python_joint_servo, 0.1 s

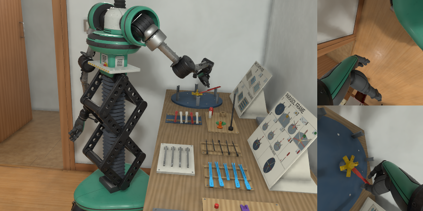R joints 40 27 -45 72 65 -44 -76, 607 -109 865, 52 -6 -85, 13 99 1, 8, tips 15 31 125, 15 63 125, 6 44 73, -10 40 66, -22 39 59. L joints -21 13 -3 31 3 -36 32, -163 356 488, -84 -16 -51, -36 -53 76, 96, tips 15 12 123, 21 -106 124, 4 -106 125, -13 -107 122, -28 -104 102. Torso joints 349. Base. Camera -861 -1580 1426, 56 76 -33, 81 -58 4
right.servo_j([0.705, 0.466, -0.783, 1.250, 1.143, -0.775, -1.321])
right.gripper.move(0.008)
right.move_thumb(0.015, 0.031, 0.125)
right.move_index(0.015, 0.063, 0.125)
right.move_middle(0.006, 0.044, 0.073)
right.move_ring(-0.010, 0.040, 0.066)
right.move_little(-0.022, 0.039, 0.059)
left.servo_j([-0.367, 0.227, -0.060, 0.549, 0.057, -0.626, 0.555])
left.gripper.move(0.096)
left.move_thumb(0.015, 0.012, 0.123)
left.move_index(0.021, -0.106, 0.124)
left.move_middle(0.004, -0.106, 0.125)
left.move_ring(-0.013, -0.107, 0.122)
left.move_little(-0.028, -0.104, 0.102)
torso.move(0.349)
base.move(0.000, 0.000, 0.000)

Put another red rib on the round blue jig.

right.servo_j([0.641, 0.606, -0.751, 1.424, 1.287, -0.922, -1.375])
right.move_middle(0.006, 0.043, 0.074)
right.move_ring(-0.010, 0.040, 0.065)
right.move_little(-0.021, 0.039, 0.059)
left.servo_j([-0.366, 0.227, -0.060, 0.549, 0.058, -0.626, 0.555])
